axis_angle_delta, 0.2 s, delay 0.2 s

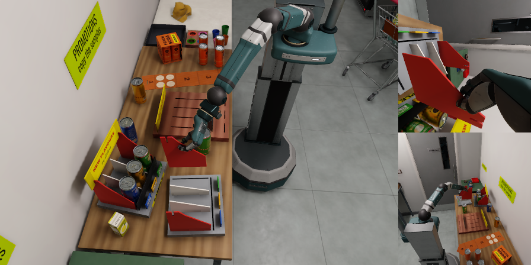R 737 -443 1183, 16 -72 -67, 97 23 -1, 1, tips 16 38 124, 23 55 125, 6 54 125. Base. Camera 1387 -262 2110, -61 -11 -78, -16 99 -1

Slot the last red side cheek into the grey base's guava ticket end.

position: 0.5 0.8 -5.9; rotation: 0.86 -0.47 -0.21 1.7; gripper: 0.0; thumb: 0.0 0.8 -0.2; index: -0.1 -0.4 -0.1; middle: -0.1 -0.3 -0.1
base: 0.0 0.0 0.0
